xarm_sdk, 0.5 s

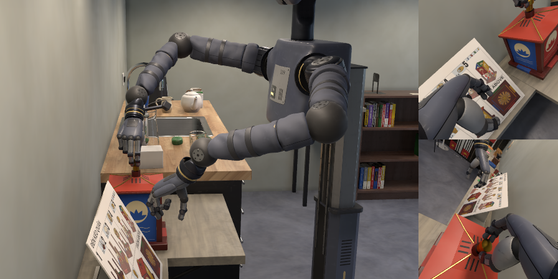R 570 -61 268, 2 7 -100, 30 95 7, 25, tips 14 27 124, 24 67 125, 6 67 125, -9 39 59, -21 39 53. L 521 251 203, -7 -12 -99, -87 50 0, 44, tips 15 -17 124, 23 -76 126, 6 -77 126, -10 -40 66, -22 -39 59. Base. Camera 771 1583 735, -25 -94 -23, -97 26 1
right.set_servo_cartesian([570.4, -60.7, 268.1, 175.9, -0.2, 162.6])
right.set_gripper_position(219)
right.move_thumb(14.5, 27.1, 124.0)
right.move_index(23.6, 66.9, 125.3)
right.move_middle(5.9, 66.8, 124.8)
right.move_ring(-9.0, 39.5, 58.6)
right.move_little(-21.5, 39.2, 53.2)
left.set_servo_cartesian([520.8, 250.5, 203.2, -179.9, -7.9, -119.9])
left.set_gripper_position(388)
left.move_thumb(15.2, -17.3, 124.5)
left.move_index(23.4, -75.7, 125.7)
left.move_middle(6.3, -76.6, 125.7)
left.move_ring(-10.0, -40.4, 65.7)
left.move_little(-21.7, -38.8, 59.5)
base.move(0.0, 0.0, 0.0)

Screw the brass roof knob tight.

right.set_servo_cartesian([570.8, -61.4, 268.2, 175.8, -0.1, 163.1])
right.set_gripper_position(312)
right.move_thumb(14.6, 21.6, 124.0)
right.move_index(23.6, 71.4, 125.3)
right.move_middle(5.9, 72.1, 124.8)
right.move_ring(-10.2, 40.6, 63.8)
right.move_little(-21.2, 39.6, 57.7)
left.set_servo_cartesian([521.0, 250.3, 203.2, -179.9, -7.9, -119.9])
left.set_gripper_position(386)
left.move_thumb(15.3, -16.9, 124.5)
left.move_index(23.4, -75.7, 125.8)
left.move_middle(6.3, -76.4, 125.7)
left.move_ring(-10.1, -41.0, 64.8)
left.move_little(-21.4, -38.8, 59.5)
